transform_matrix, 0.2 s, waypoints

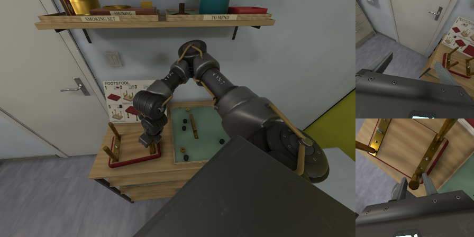R 455 -162 971, 33 9 -94, 26 -96 0, 40. L 473 393 1265, 79 -17 -59, -27 -96 -9, 110. Base. Head -41 46. Camera 111 -53 1487, 52 -45 -72, -66 -76 0
right matrix: 0.907 0.264 0.327 0.455 0.249 -0.965 0.087 -0.162 0.339 0.002 -0.941 0.971; gripper: 0.040
left matrix: 0.548 -0.270 0.792 0.473 -0.229 -0.959 -0.168 0.393 0.804 -0.090 -0.588 1.265; gripper: 0.110
base: 0.000 0.000 0.000
head: -0.715 0.804

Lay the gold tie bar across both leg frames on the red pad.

right matrix: 0.909 0.256 0.328 0.455 0.241 -0.967 0.085 -0.162 0.339 0.002 -0.941 0.990; gripper: 0.044
left matrix: 0.548 -0.270 0.792 0.473 -0.230 -0.959 -0.168 0.393 0.804 -0.090 -0.587 1.266
head: -0.713 0.804
